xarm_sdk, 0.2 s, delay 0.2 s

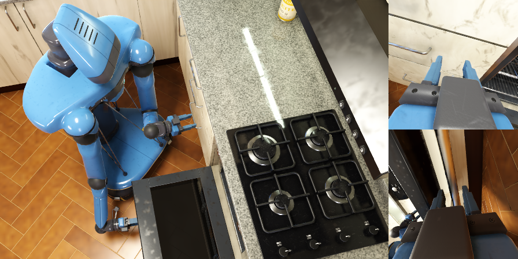R 387 -330 243, 75 66 0, 0 0 -100, 41. L 396 177 658, 55 80 -23, 82 -57 0, 50. Camera 853 -567 2338, -22 38 -90, 85 53 2
right.set_servo_cartesian([386.9, -329.7, 243.3, -90.0, 0.2, -48.9])
right.set_gripper_position(371)
left.set_servo_cartesian([396.0, 176.7, 657.7, -179.1, -76.6, 54.6])
left.set_gripper_position(453)

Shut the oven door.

right.set_servo_cartesian([409.5, -310.6, 242.8, -90.0, 0.2, -49.3])
right.set_gripper_position(263)
left.set_servo_cartesian([396.0, 176.8, 657.7, -179.1, -76.6, 54.5])
